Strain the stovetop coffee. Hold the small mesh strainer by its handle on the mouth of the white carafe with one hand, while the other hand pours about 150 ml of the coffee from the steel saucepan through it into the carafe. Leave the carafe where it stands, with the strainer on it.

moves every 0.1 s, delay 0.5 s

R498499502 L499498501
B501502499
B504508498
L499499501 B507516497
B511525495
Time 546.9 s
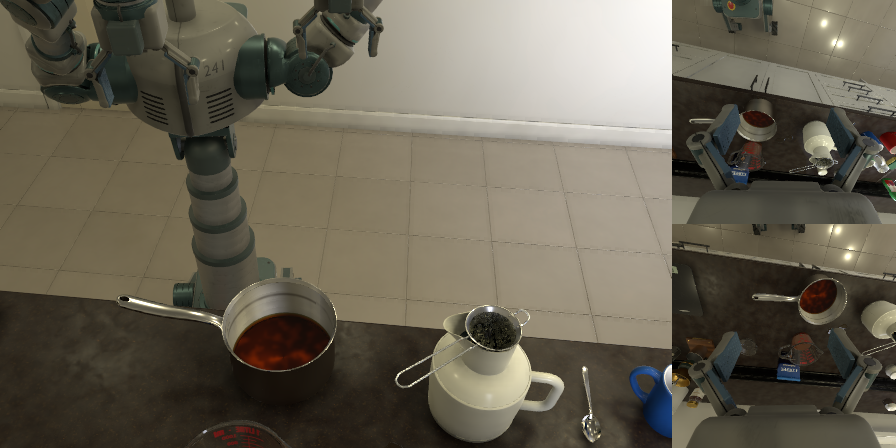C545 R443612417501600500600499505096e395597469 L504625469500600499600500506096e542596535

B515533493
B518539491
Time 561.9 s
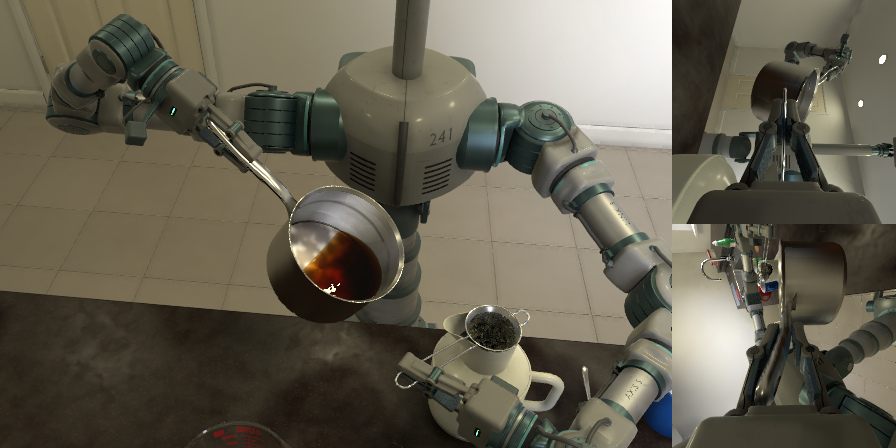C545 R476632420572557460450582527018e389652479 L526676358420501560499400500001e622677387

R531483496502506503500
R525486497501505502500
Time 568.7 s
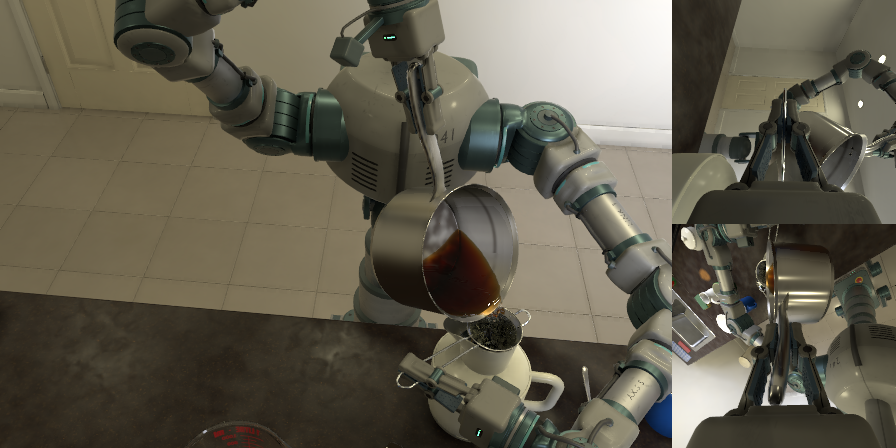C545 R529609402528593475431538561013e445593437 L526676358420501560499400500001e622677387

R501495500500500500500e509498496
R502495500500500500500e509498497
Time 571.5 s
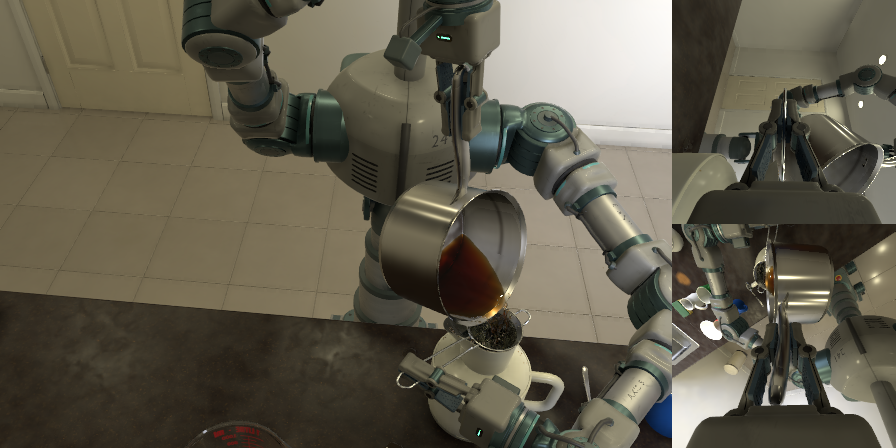C545 R538604394515598487427520565013e467591432 L526676358420501560499400500001e622677387

R498496502e503499497
R494498506498500498500e492498499
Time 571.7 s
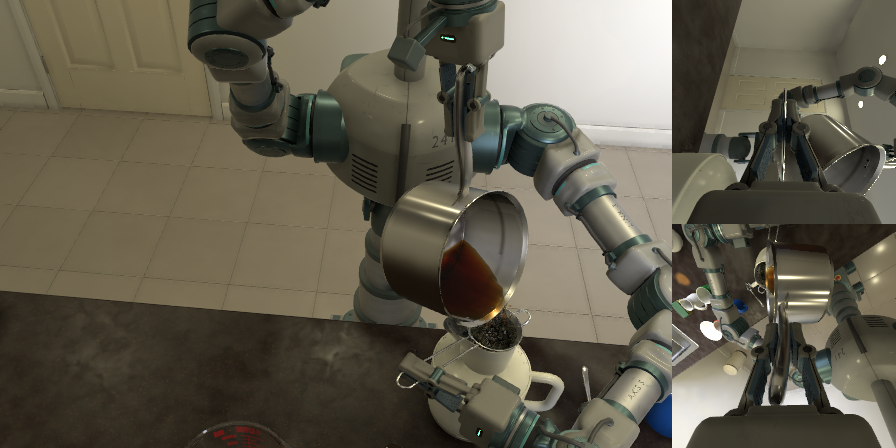C545 R538604394514598487427519565013e469592431 L526676358420501560499400500001e622677387

R490499510497500496500e483497501
R487500513496500495500e477498502
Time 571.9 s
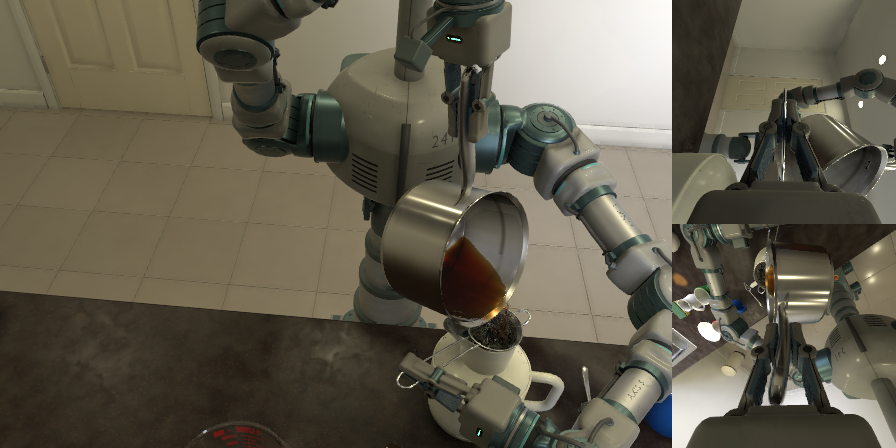C545 R540603393512599489426516565013e473592431 L526676358420501560499400500001e622677387

R485501514496500495500e474499503
R484502515495500494500e472500504
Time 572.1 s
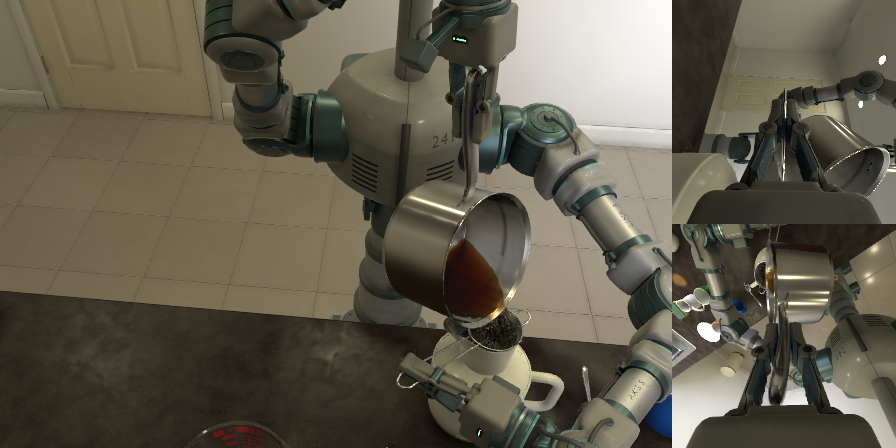C545 R540603392512599489426516566013e474592431 L526676358420501560499400500001e622677387

R484503516494500493500e469501506
R483503516494500493500e469503507
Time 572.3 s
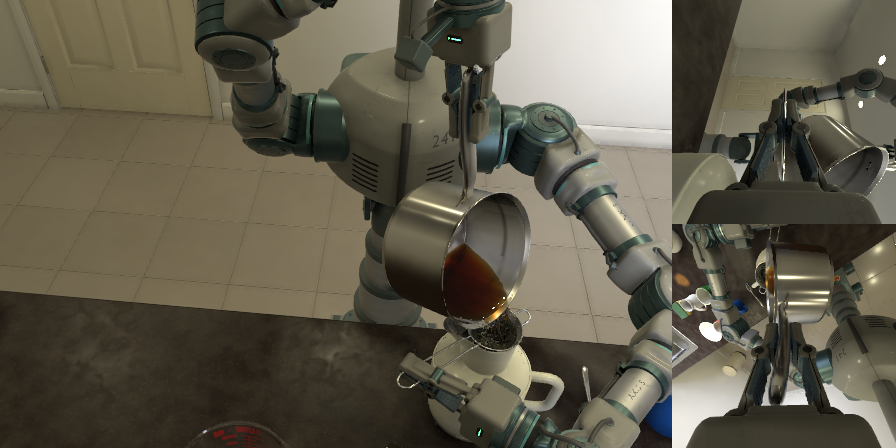C545 R539604393514598487427519565013e471591431 L526676358420501560499400500001e622677387

R483504517494500493500e471505508
R483504517494499493500e470507509
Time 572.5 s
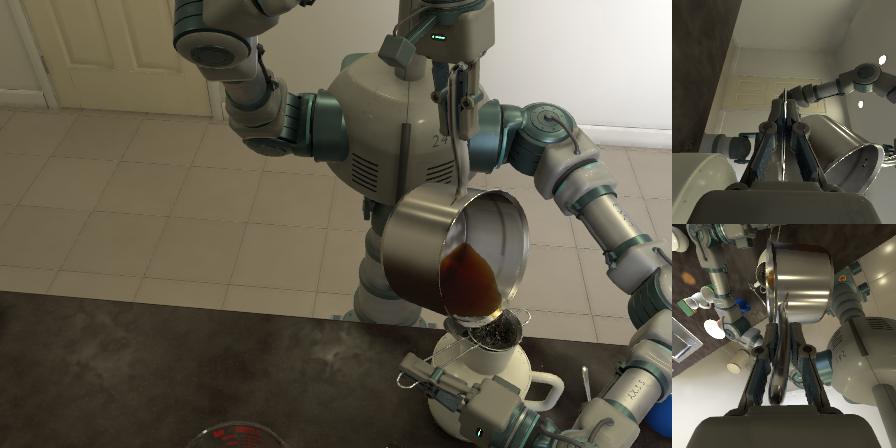C545 R535605396519597482428526564013e461591433 L526676358420501560499400500001e622677387

R482502518494499492500e470508511
R481500519494500492500e471508513
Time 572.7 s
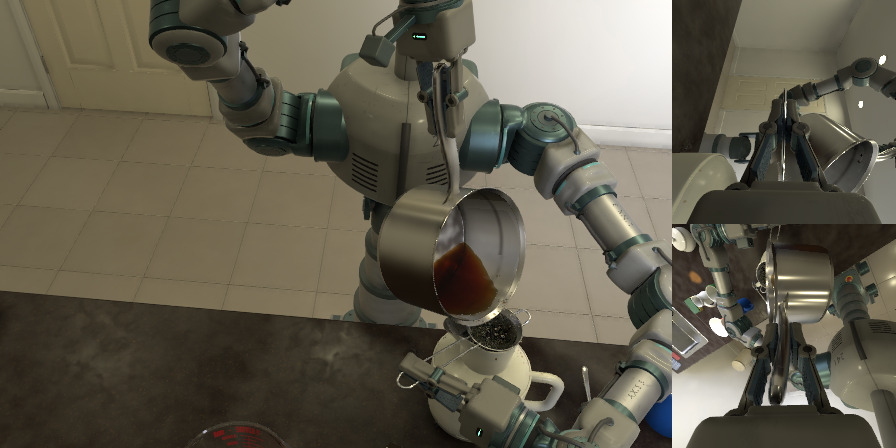C545 R532607399524594478429533563013e452592435 L526676358420501560499400500001e622677387

R481499520493500493500e473509514
R481497521493500493500e475510514
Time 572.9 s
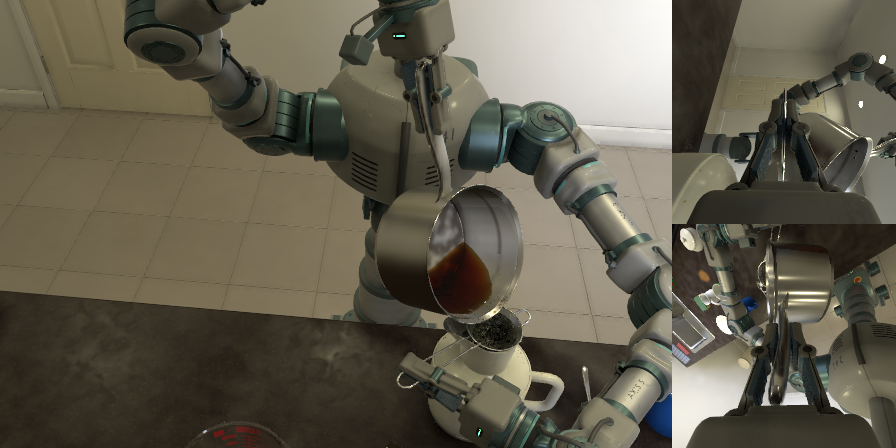C545 R529609403529592474431539561013e444593437 L526676358420501560499400500001e622677387

R482497520494500493500e476511515
R483498518494500493500e479511514
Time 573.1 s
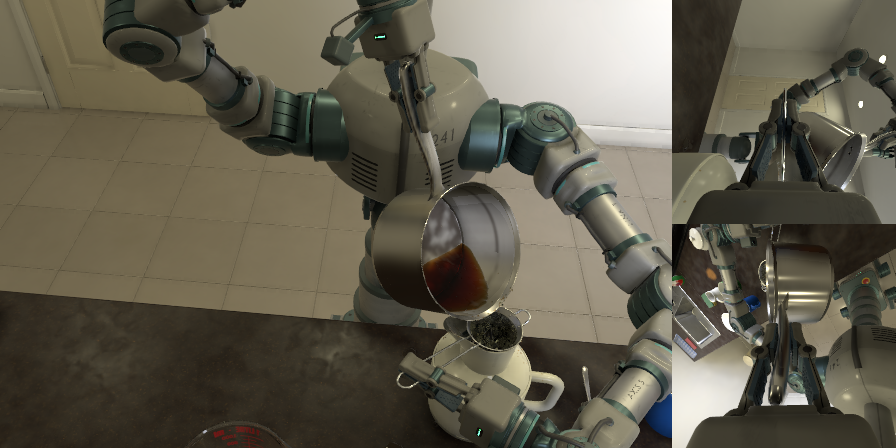C545 R526610405533590471433544559013e441594439 L526676358420501560499400500001e622677387

R486500515494500494500e482511512
R490501511495500495500e486510508
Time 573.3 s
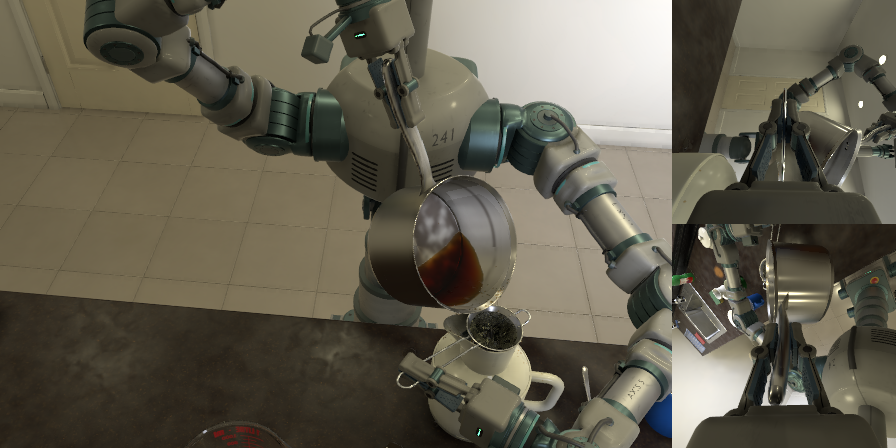C545 R522611409538587467435550558013e433597442 L526676358420501560499400500001e622677387

R494502508496500495500e489509506
R496502506496500495500e491508506
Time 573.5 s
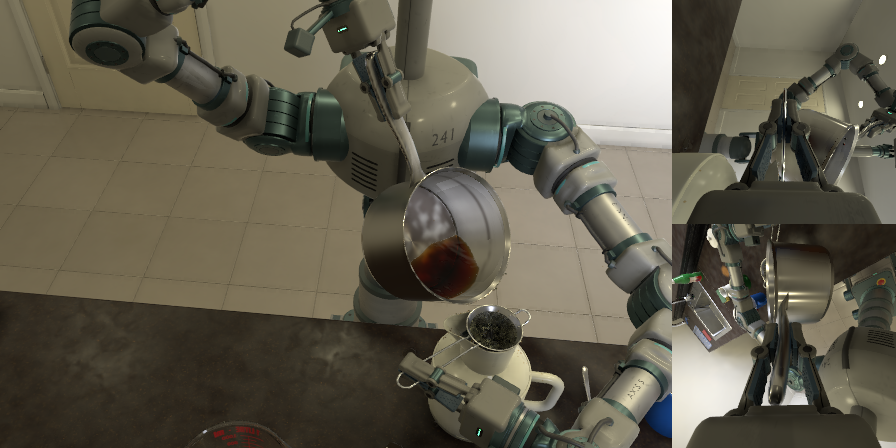C545 R517611415542582462438557555013e424600448 L526676358420501560499400500001e622677387

R497500504e494506503
R498499503e498503501
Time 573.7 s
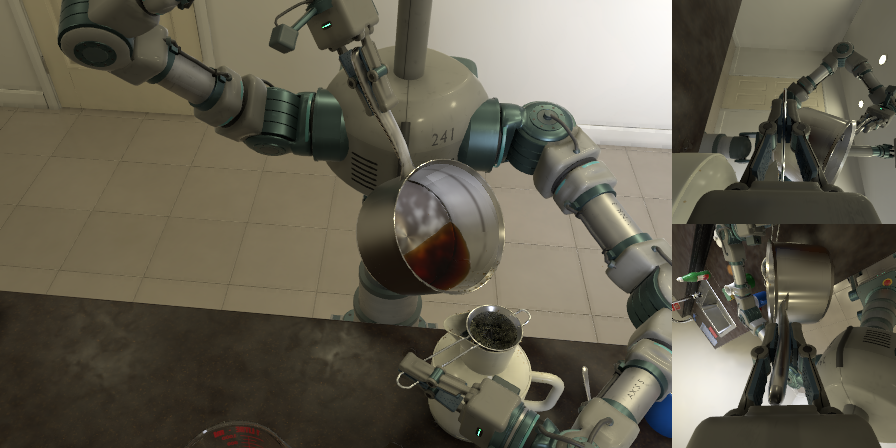C545 R514612418545580459440561553013e419603451 L526676358420501560499400500001e622677387

R499498502498500497500e500502500
Re499501500
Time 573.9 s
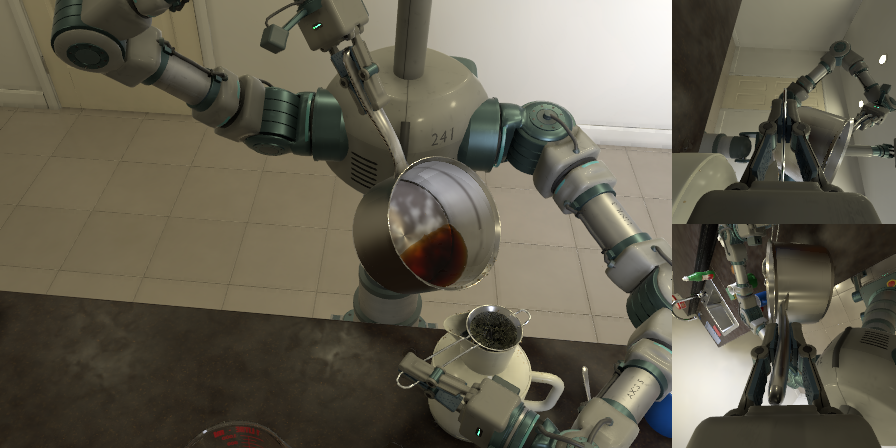C545 R513613419547578458442563552013e417605452 L526676358420501560499400500001e622677387

hold
hold
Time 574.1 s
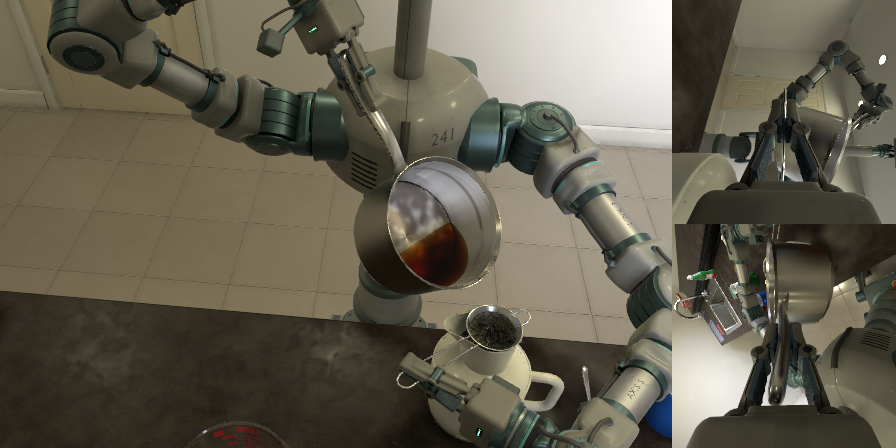C545 R512614420548577457443564551013e415606453 L526676358420501560499400500001e622677387

R500496502
hold
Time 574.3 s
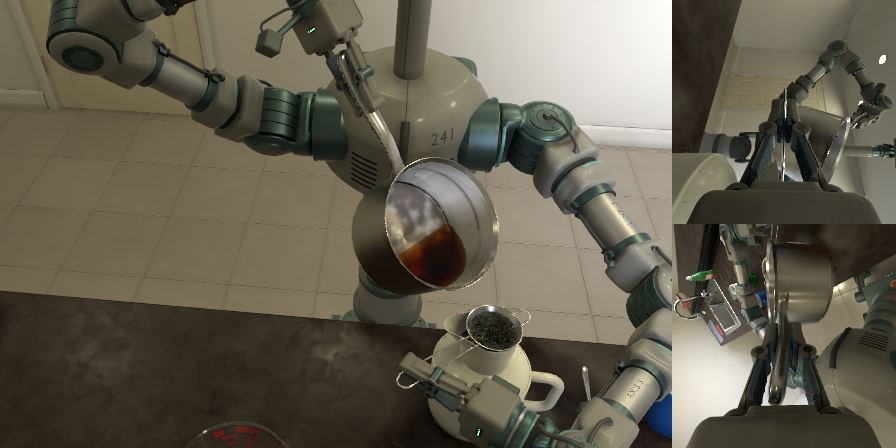C545 R512614420548577457443564551013e415606453 L526676358420501560499400500001e622677387

hold
hold
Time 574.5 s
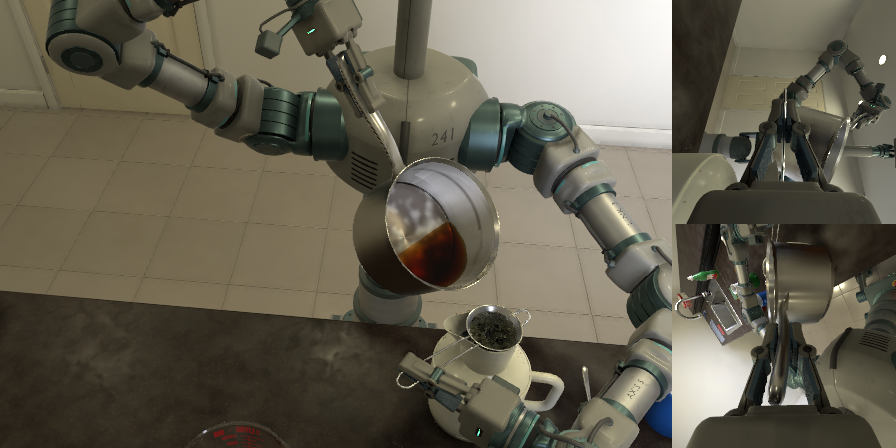C545 R512614420548576457443565551013e415606453 L526676358420501560499400500001e622677387

hold
hold
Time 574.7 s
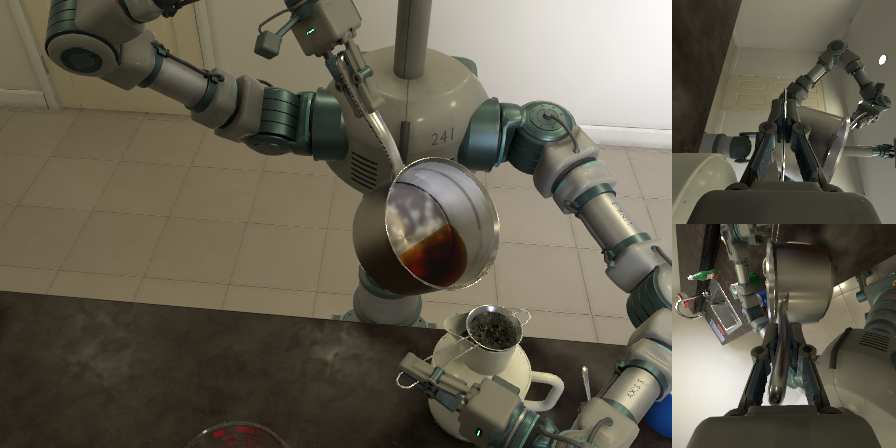C545 R512614420548576457443565551013e415606453 L526676358420501560499400500001e622677387

R499496501497499498500 L500499502499500501534
R496497500497498498500
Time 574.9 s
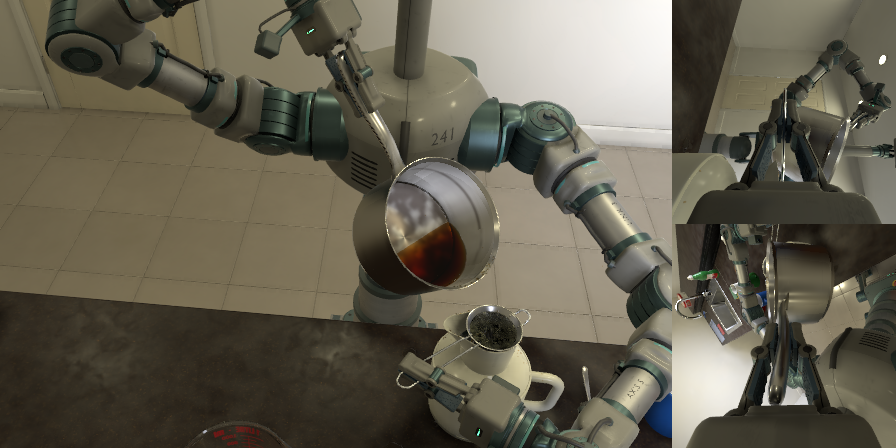C545 R512614420548576457443565551013e415606453 L526676358420501560499400500001e622677387

R487499498495496498500
R477501498493494498500
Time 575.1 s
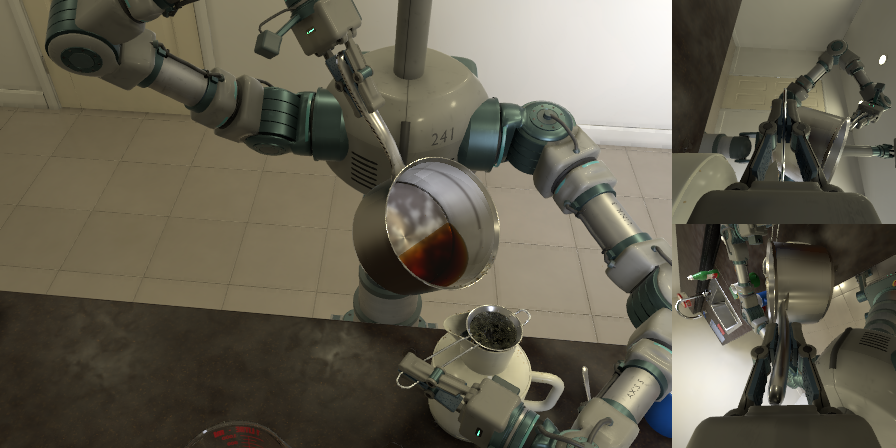C545 R512614420548576457443565551013e415606453 L526676358420501560499400500001e622677387

R466505499492492496500e473533512
R458510502491491494500e465546520
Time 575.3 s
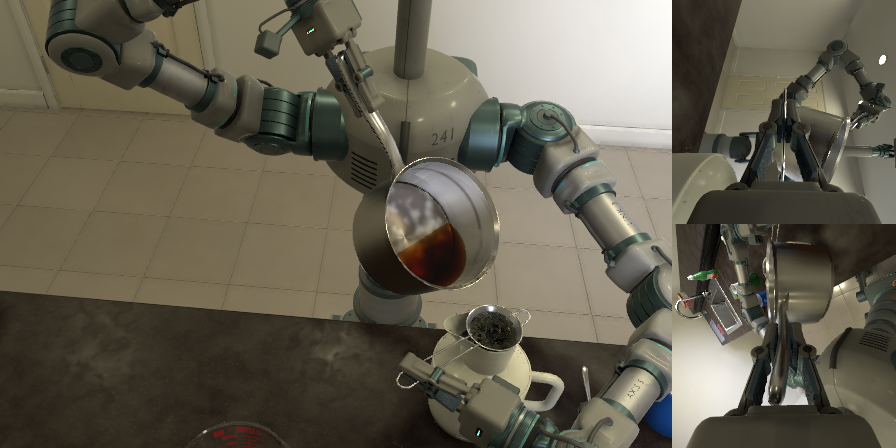C545 R512614420548576457443565550013e415606453 L526676358420501560499400500003e622677387

R454515504491491491500e463558528 L501498500
R453519505491491489500e467563536 L505498497
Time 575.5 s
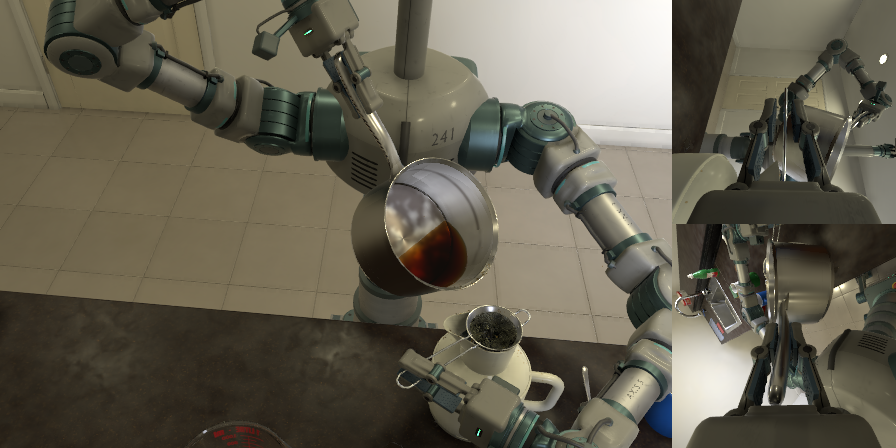C545 R511614420549576457442565549013e414607453 L526676358420501560499400500026e622677387

R455521504492491488500e474564543 L515498491
R457522501492492488500e484559548 L524498485
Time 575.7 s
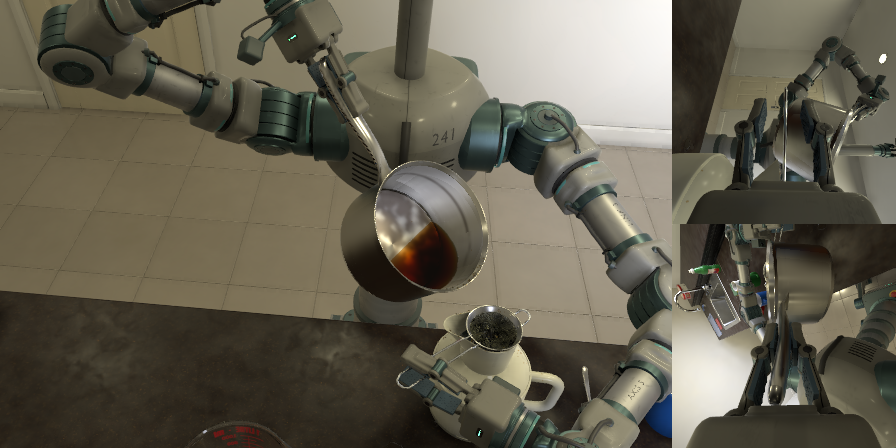C545 R503616419553573457439568540013e406616456 L526676358420500560500400500040e622677387

R459524497493492488500e492552548 L530497481
R461524494493492488500e498542546 L532492479
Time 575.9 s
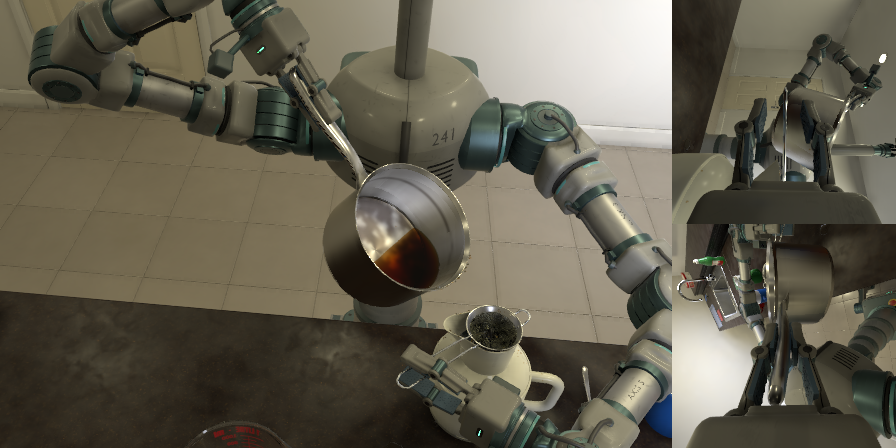C545 R495619419558569456440572534013e402622458 L526676358420500560500400500040e622677387

R462525492493492487500 L529484481
R462525490493492487500 L523475486
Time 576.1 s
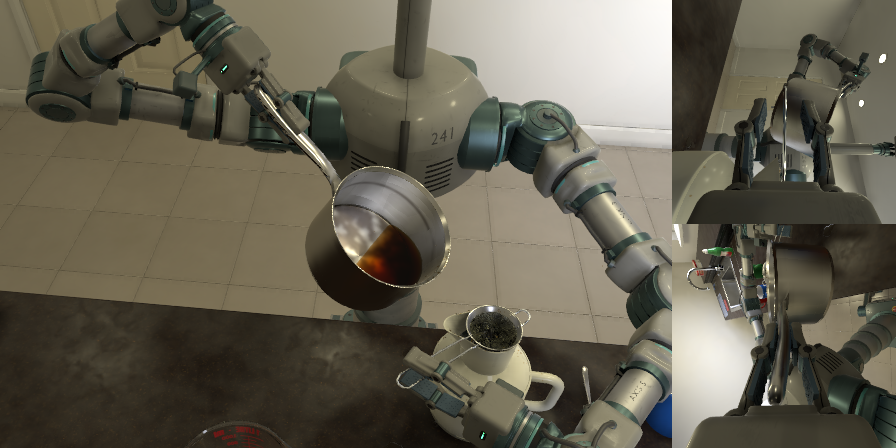C545 R485624419566562457443578525013e394636466 L528676356420501560500400501040e622677387

R463527489494492488500 L516476491
R464527486495491488500 L512481494
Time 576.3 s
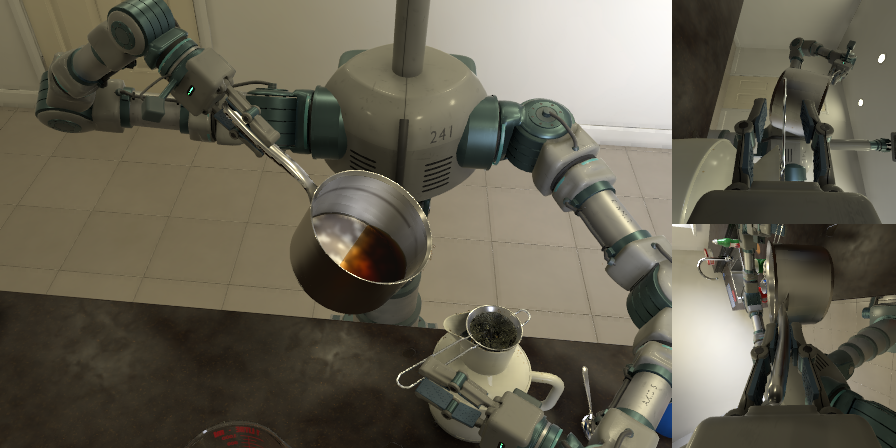C545 R475631419573555460448583518013e389650477 L533676353420501560499400500040e622676387

R466527482496491487500e500506496 L507488497e493496497
R468528480496491488500e498502487 L504494499e495494498
